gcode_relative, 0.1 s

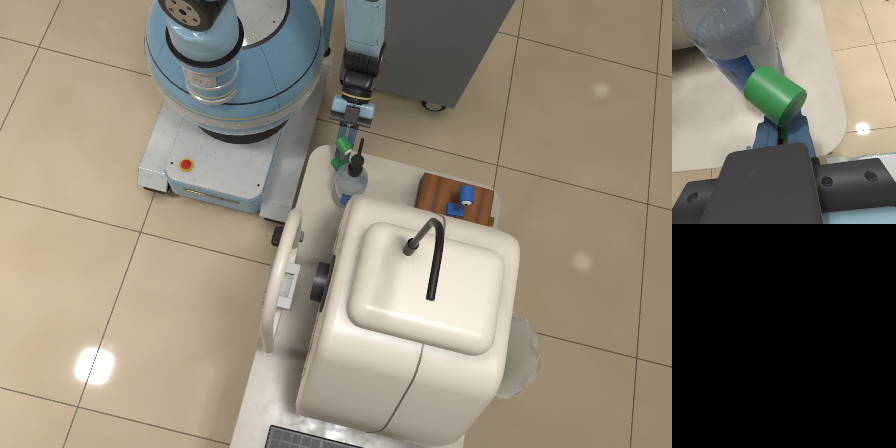R 372 396 48, 77 2 -63, 3 -100 0, 11. Camera 996 399 1355, -32 2 -95, -23 97 9

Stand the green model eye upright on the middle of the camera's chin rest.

G91 G1 X0.0 Y0.0 Z0.0 A0.0 B0.0 C0.0 S0.0
